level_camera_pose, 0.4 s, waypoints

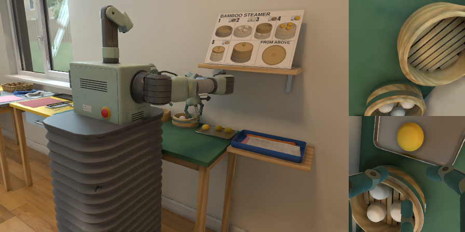R 143 398 1378, 22 95 22, -72 31 -62, 56, tips 0 -36 147, 31 18 147, -31 18 147. L -117 381 1501, 9 99 14, -43 -9 90, 142, tips 0 109 127, 94 -54 130, -94 -55 129. Base. Camera 484, 1 28 96, 100 -3 0
R536600595522595522428531438056t500500500i500500500m500500500 L471595625509599514457491590142t500500500i500500500m500500500 B500500500

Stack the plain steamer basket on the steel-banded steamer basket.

R560602583519596519404523482056 L474598636504600507455496589142i501499499m499500499
